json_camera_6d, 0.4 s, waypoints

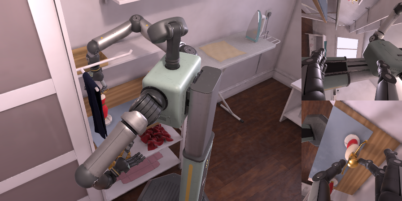R -325 -67 1642, 2 77 64, -91 -25 33, 31, tips 0 -24 144, 23 84 142, 0 24 146, -23 89 140. L -80 276 1460, 68 -66 31, -30 -64 -71, 126, tips 0 76 145, 23 -74 147, 0 -74 147, -23 -74 147. Base. Camera 2004, -2 -77 -63
{"right": {"position": [-0.325, -0.067, 1.642], "rotation": [-0.407, 0.590, -0.697, -0.913, -0.246, 0.325], "gripper": 0.031, "thumb": [0.000, -0.024, 0.144], "index": [0.023, 0.084, 0.142], "middle": [0.000, 0.024, 0.146], "ring": [-0.023, 0.089, 0.140]}, "left": {"position": [-0.080, 0.276, 1.460], "rotation": [-0.669, -0.393, 0.631, -0.298, -0.636, -0.712], "gripper": 0.126, "thumb": [0.000, 0.076, 0.145], "index": [0.023, -0.074, 0.147], "middle": [0.000, -0.074, 0.147], "ring": [-0.023, -0.074, 0.147]}, "base": [0.000, 0.000, 0.000]}

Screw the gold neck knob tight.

{"right": {"position": [-0.326, -0.071, 1.638], "rotation": [0.096, 0.632, -0.769, -0.995, 0.074, -0.064], "gripper": 0.037, "thumb": [0.000, -0.029, 0.145], "index": [0.023, 0.102, 0.130], "middle": [0.000, 0.026, 0.146], "ring": [-0.023, 0.099, 0.132]}, "left": {"position": [-0.080, 0.276, 1.460], "rotation": [-0.669, -0.395, 0.630, -0.296, -0.636, -0.713], "gripper": 0.126, "thumb": [0.000, 0.076, 0.145], "index": [0.023, -0.074, 0.147], "middle": [0.000, -0.074, 0.147], "ring": [-0.023, -0.074, 0.147]}, "base": [0.000, 0.000, 0.000]}
